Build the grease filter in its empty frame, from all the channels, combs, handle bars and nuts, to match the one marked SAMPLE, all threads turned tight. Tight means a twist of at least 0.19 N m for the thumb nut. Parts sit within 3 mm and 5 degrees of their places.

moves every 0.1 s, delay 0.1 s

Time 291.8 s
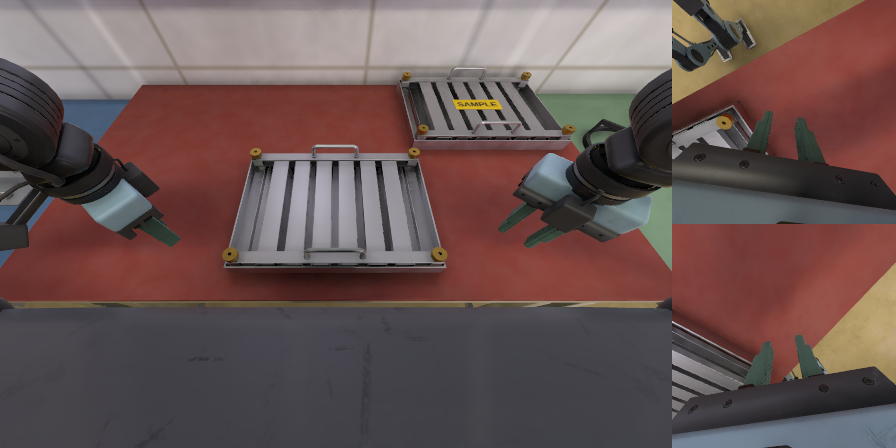C560 R580583291501600501577500436031e643544251 L431584293500600500420499560032e365525254 E500560

R505512500500497500500 L496512500500497500500
hold
L500501500
R500500500
hold
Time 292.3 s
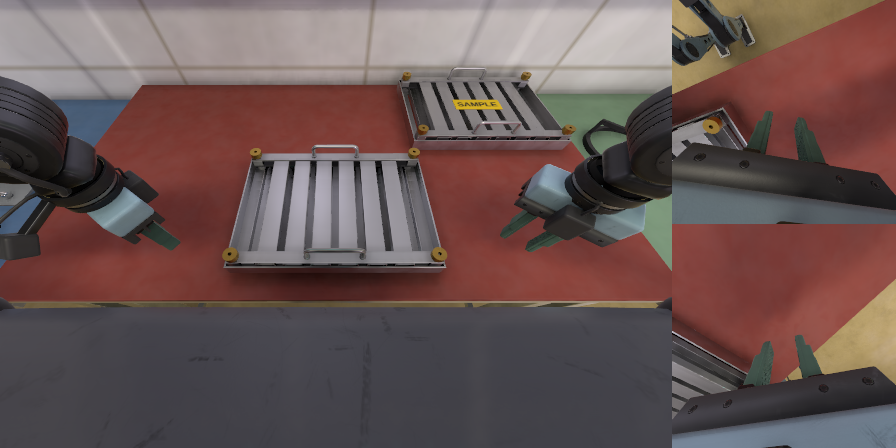C560 R582587291501600501580500439031e644544247 L429588293500600501418499557032e364527252 E500560

hold
hold
hold
hold
hold
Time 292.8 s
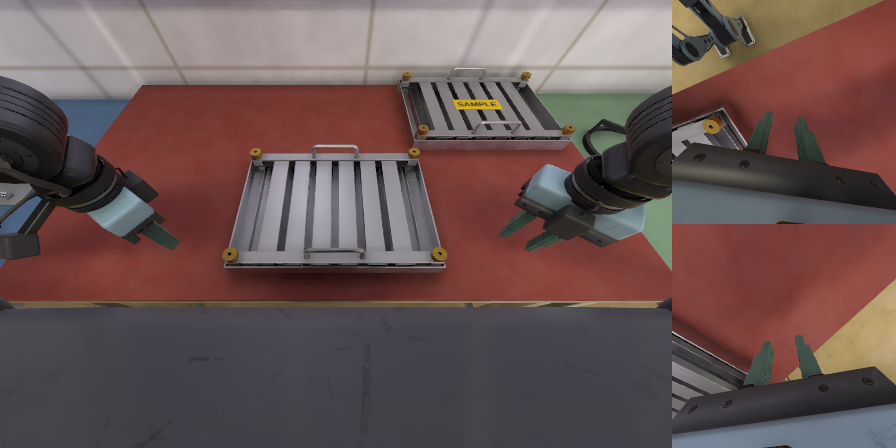C560 R582587291501600501580500439031e644544247 L429587293500600501418499557032e364527252 E500560

done
